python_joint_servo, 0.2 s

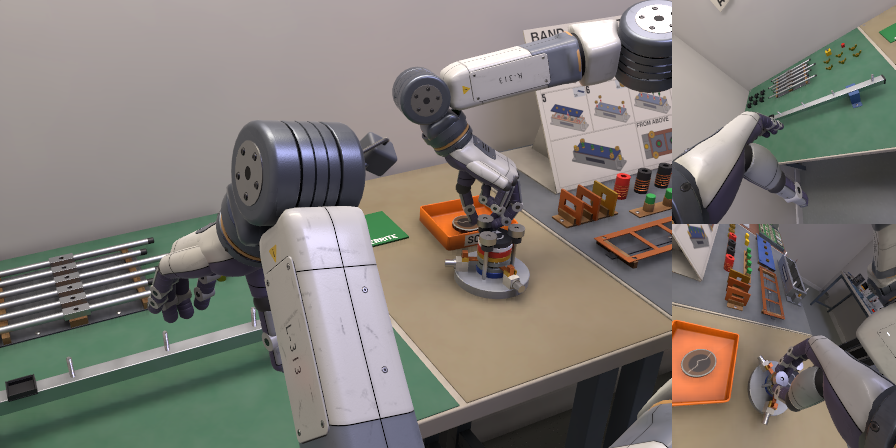R joints 103 9 -111 66 -61 114 16, 535 -98 93, 0 -1 -100, -79 -61 0, 15, tips 15 31 124, 24 60 125, 6 62 125, -10 43 56, -22 41 51. L joints 23 78 16 115 81 -97 22, 439 445 241, 0 0 -100, -100 0 0, 96, tips 15 12 123, 21 -106 124, 4 -106 125, -13 -107 122, -28 -104 102. Torso joints 629. Base. Camera -8 771 665, 61 -62 -50, -72 -70 -1
right.servo_j([1.796, 0.157, -1.939, 1.156, -1.061, 1.996, 0.282])
right.gripper.move(0.015)
right.move_thumb(0.015, 0.031, 0.124)
right.move_index(0.024, 0.060, 0.125)
right.move_middle(0.006, 0.062, 0.125)
right.move_ring(-0.010, 0.043, 0.056)
right.move_little(-0.022, 0.041, 0.051)
left.servo_j([0.403, 1.367, 0.287, 2.010, 1.407, -1.690, 0.376])
left.gripper.move(0.096)
left.move_thumb(0.015, 0.012, 0.123)
left.move_index(0.021, -0.106, 0.124)
left.move_middle(0.004, -0.106, 0.125)
left.move_ring(-0.013, -0.107, 0.122)
left.move_little(-0.028, -0.104, 0.102)
torso.move(0.629)
base.move(0.000, 0.000, 0.000)

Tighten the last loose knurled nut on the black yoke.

right.servo_j([1.772, 0.197, -1.917, 1.100, -0.926, 1.952, 0.563])
right.gripper.move(0.000)
right.move_thumb(0.016, 0.053, 0.116)
right.move_index(0.022, 0.050, 0.121)
right.move_middle(0.006, 0.050, 0.119)
right.move_little(-0.021, 0.041, 0.051)
left.servo_j([0.399, 1.362, 0.295, 2.010, 1.406, -1.694, 0.374])
